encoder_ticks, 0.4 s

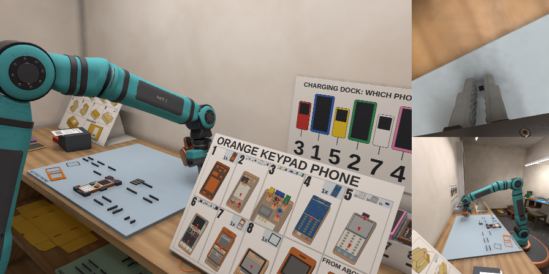R joints 10 11 101 -15 70 -78, 720 -169 29, -7 -23 -97, -96 28 0, 11. Base. Camera -113 -776 496, 77 57 -28, 61 -79 5
2160,2172,3202,1880,2842,1157,11,0,0,2048

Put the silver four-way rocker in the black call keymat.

2148,2146,3202,1883,2870,1155,9,0,0,2048
